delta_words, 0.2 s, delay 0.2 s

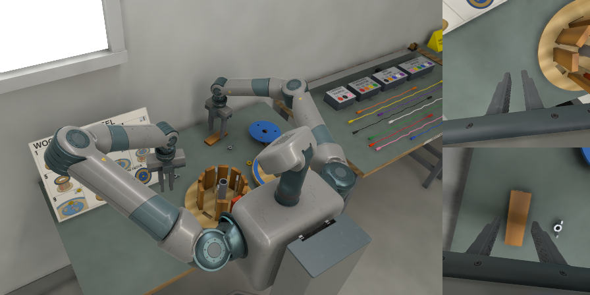R 73 1220 1370, 0 100 0, 74 0 -68, 62. L -115 1090 904, 0 100 0, 95 0 30, 22. Base. Camera 2115, 5 69 72, 100 -8 0

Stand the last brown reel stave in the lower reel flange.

R right 1 down 6 near 1 tipaway 0 L right 0 B500500500
